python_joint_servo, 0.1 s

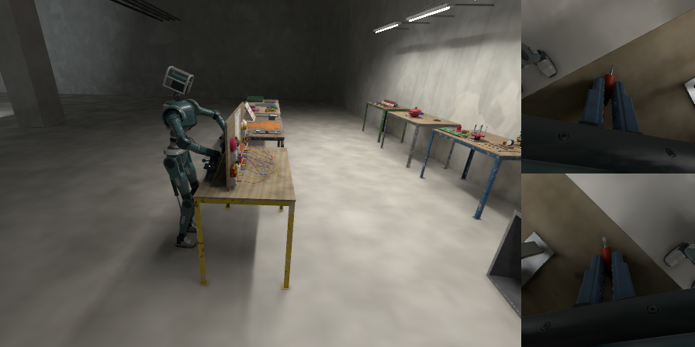R joints 51 56 -91 100 -122 93 -4, 317 -365 16, -28 -42 -87, -84 55 0, 11. L joints 67 52 -109 96 -105 84 10, 317 346 16, -38 33 -87, 65 76 0, 11. Torso joints 487. Base. Camera 791 -2213 835, -3 93 -38, 100 4 2
right.servo_j([0.891, 0.971, -1.583, 1.747, -2.131, 1.620, -0.076])
right.gripper.move(0.011)
left.servo_j([1.162, 0.904, -1.911, 1.668, -1.839, 1.473, 0.182])
left.gripper.move(0.011)
torso.move(0.487)
base.move(0.000, 0.000, 0.000)

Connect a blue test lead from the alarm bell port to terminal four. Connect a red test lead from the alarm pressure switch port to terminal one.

right.servo_j([0.896, 0.976, -1.583, 1.759, -2.132, 1.625, -0.080])
right.gripper.move(0.000)
left.servo_j([1.170, 0.909, -1.912, 1.685, -1.845, 1.482, 0.177])
left.gripper.move(0.000)
